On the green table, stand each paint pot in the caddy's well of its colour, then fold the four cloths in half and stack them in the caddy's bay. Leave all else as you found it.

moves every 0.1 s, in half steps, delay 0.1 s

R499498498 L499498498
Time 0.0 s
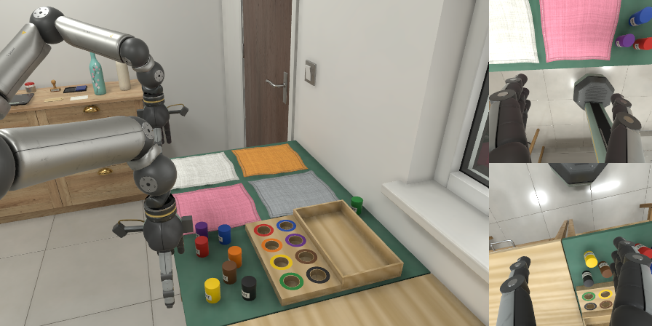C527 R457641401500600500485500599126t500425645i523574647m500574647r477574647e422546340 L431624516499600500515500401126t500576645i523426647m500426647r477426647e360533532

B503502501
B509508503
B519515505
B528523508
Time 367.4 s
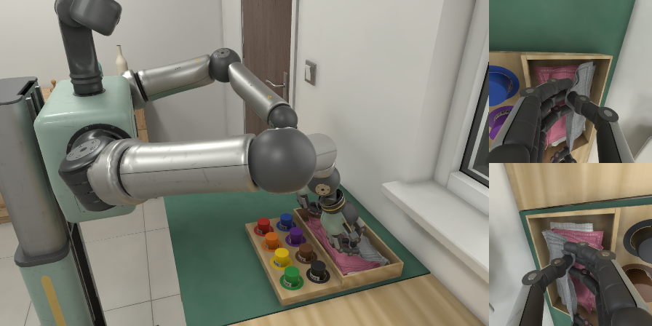C527 R564662444540591511412542475000t500495643i523500643m500512648r477502644e510563374 L551661489540591511588458525000t500504642i523493644m500487647r477497644e482565535

R490506499 L490508499
R492504500499500502500 L491508502499500502500
R494504500 L491508502499500504500
R494504498499500502500 L492506500
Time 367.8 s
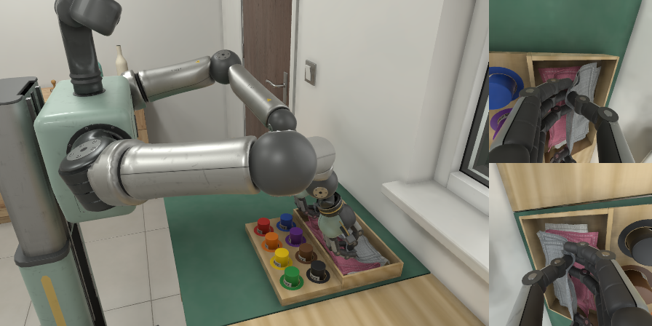C527 R563663443539592511412540476000t500495643i523500643m500512648r477502644e510564374 L549663488539591510588460525000t500504642i523493644m500487647r477497644e482566535

R492506498499500504500 L492506500499500502500
R492504498 L492506500499500502500
R494502500499500502500 L492506500499500502500
R494502500 L494502500499500502500
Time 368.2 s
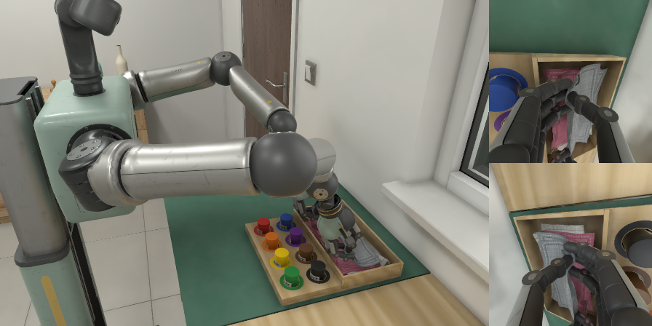C527 R562665443537592510411538475000t500495643i523500643m500512648r477502644e510564374 L548665488537592510589462525000t500504642i523493644m500487647r477497644e482567535

L495500503
hold
L498498501
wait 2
L499498502
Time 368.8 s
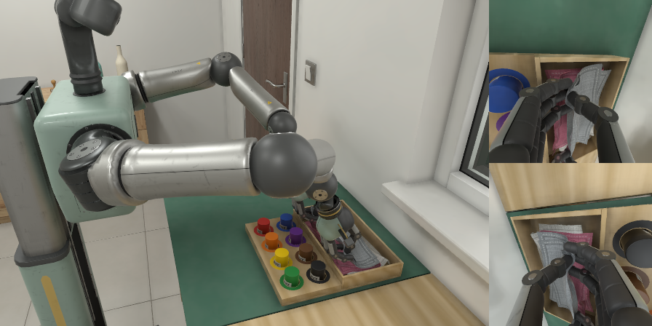C527 R561665443537593510411538475000t500495643i523500643m500512648r477502644e511564374 L548666488536593510589463525000t500504642i523493644m500487647r477497644e483567534

L501498502
R500498500 L505500503501500498500
R500498500501500498500 L508500502501500496500
R498500499 L508500502
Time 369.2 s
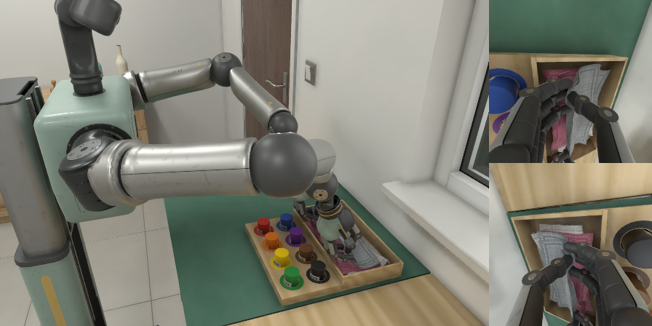C527 R562665443537592510411538476000t500495643i523500643m500512648r477502644e511564374 L549666488537592510589462525000t500504642i523493644m500487647r477497644e483568534

R498500499501500498500 L508500502501500498500
R498498499 L508500502501500498500
R498498499499500496500 L507500504501500496500
R500498500 L503500503
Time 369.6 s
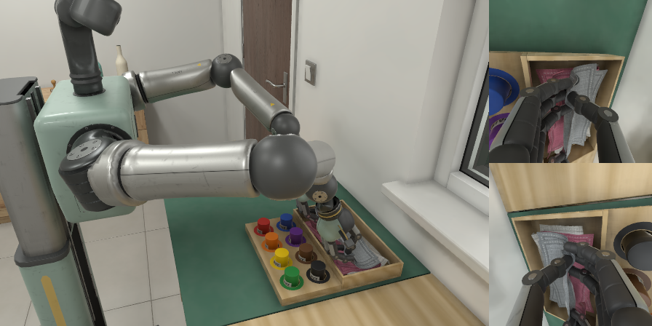C527 R562665443538592511411539476000t500495643i523500643m500512648r477502644e510565374 L551666488538592511588460524000t500504642i523493644m500487647r477497644e483568533

L502500501
hold
hold
hold
hold
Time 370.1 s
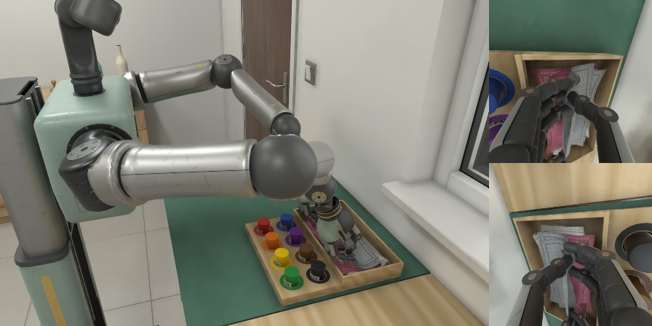C527 R562666443539591510412540475000t500495643i523500643m500512648r477502644e510565374 L552667488539591511588459524000t500504642i523493644m500487647r477497644e483569533

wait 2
L497498503
R497496503e502494509 L497500505
hold
L497498503
hold
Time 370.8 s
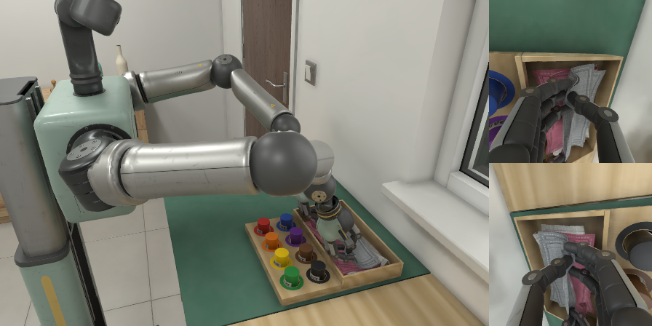C527 R562665443539591510412540475000t500495643i523500643m500512648r477502644e510564375 L552667489539591511588459524000t500504642i523493644m500487647r477497644e483569533

hold
R499496502 L499494502
R501492502 L503488503
R503488503 L507484504
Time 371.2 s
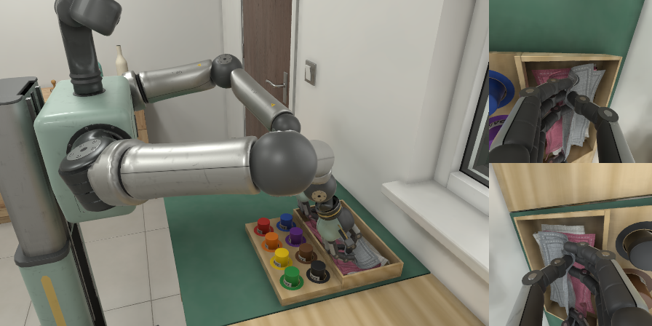C527 R562665443539592510412540475000t500495643i523500643m500512648r477502644e510564375 L553666489539591511588459524000t500504642i523493644m500487647r477497644e483568533

R505486503 L507480504
R508484502 L509476505
R508484502 L510476503
R505484503502500499500 L510478503
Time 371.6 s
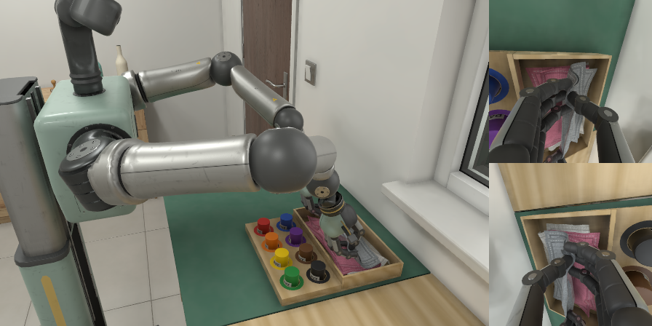C527 R564662443539591510412540475000t500495643i523500643m500512648r477502644e510563375 L555662489539591511588459524000t500504642i523493644m500487647r477497644e483567533

R505486503 L509478505
R506486502 L510478503
R507486504 L510478503
R509488505 L511478505501498498500
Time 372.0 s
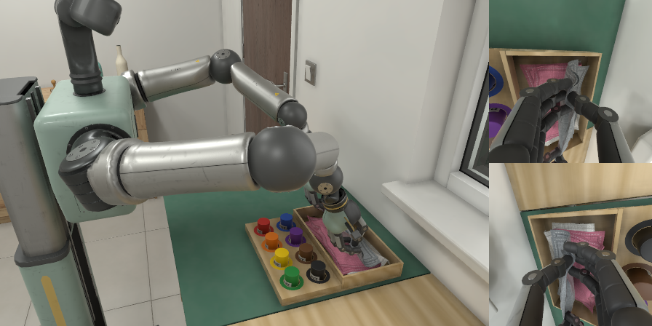C527 R566660444539591511412541476000t500495643i523500643m500512648r477502644e510562375 L558658489539591511588459524000t500504642i523493644m500487647r477497644e483565532

R509488505 L511478505
R509488505501500498500 L513480506501500498500e499490489
R509490505 L513482506
R509490505501500498500 L513480506501500498500
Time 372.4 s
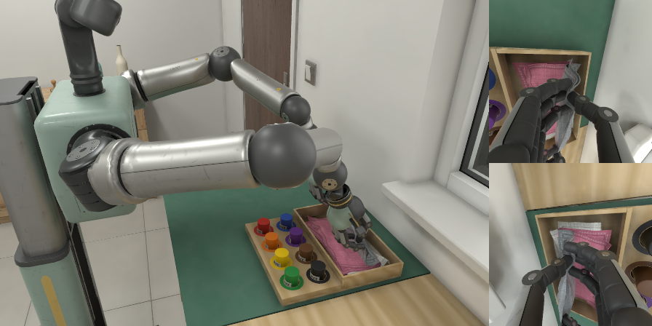C527 R569658445540591512412542476000t500495643i523500643m500512648r477502644e510561376 L561653490540591511588458524000t500504642i523493644m500487647r477497644e482562530

R511488505 L513480506
R509490506501500498500 L511482505501500498500
R509490505 L511484505
R509492505501500498500 L513486506501500498500
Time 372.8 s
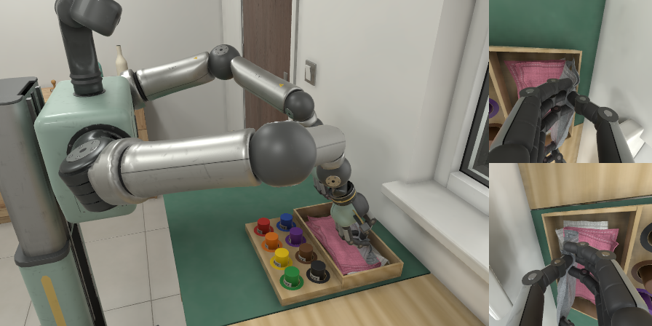C527 R572656446541590512413543476000t500495643i523500643m500512648r477502643e510561377 L565649491541590512587457524000t500504642i523493644m500487647r477497644e482561528

R507492504 L513488506
R505494503499500498500 L511488507501500498500
R506494502499500496500 L509490505
R504496501 L507492504499500498500
